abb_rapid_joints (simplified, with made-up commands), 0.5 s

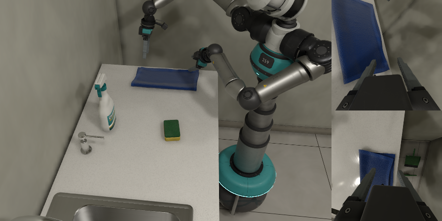R joints 17 108 -45 87 121 -55 24, 297 -543 1013, 22 9 -97, -70 -68 -22, 62. L joints 58 -15 -88 97 53 -59 64, 162 -342 1006, -12 -69 -71, -68 -46 57, 59. Torso joints 323. Camera 1063 575 1960, -44 -55 -71, -78 63 0
T_ROB_R: MoveAbsJ [16.7,107.9,-44.9,86.5,121.4,-54.8,23.6], v10, fine, tool0;
T_ROB_R: g_MoveTo 61.8;
T_ROB_L: MoveAbsJ [57.8,-15.4,-88.3,97.3,52.9,-59.4,63.6], v10, fine, tool0;
T_ROB_L: g_MoveTo 59.4;
Set_torso [323.5];

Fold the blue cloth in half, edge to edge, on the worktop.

T_ROB_R: MoveAbsJ [19.0,111.7,-44.3,87.2,123.9,-58.7,22.8], v80, fine, tool0;
T_ROB_R: g_MoveTo 80.0;
T_ROB_L: MoveAbsJ [61.8,-14.2,-85.4,101.7,56.0,-62.4,65.9], v80, fine, tool0;
T_ROB_L: g_MoveTo 79.9;
Set_torso [322.6];
